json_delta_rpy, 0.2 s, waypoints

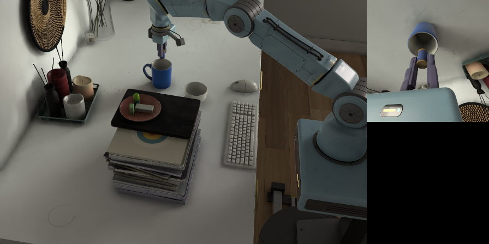R 689 -315 897, 0 0 -100, 30 95 0, 20. Base. Camera 426 976 1773, 9 -73 -68, -99 -16 3

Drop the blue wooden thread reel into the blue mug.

{"arm": {"position": {"x": -1.1, "y": 0.5, "z": -12.5}, "rotation": {"roll": 0.3, "pitch": -0.4, "yaw": 0.5}, "grip": 0.00}, "base": {"forward": 0.0, "left": 0.1, "turn_left": 0.0}}
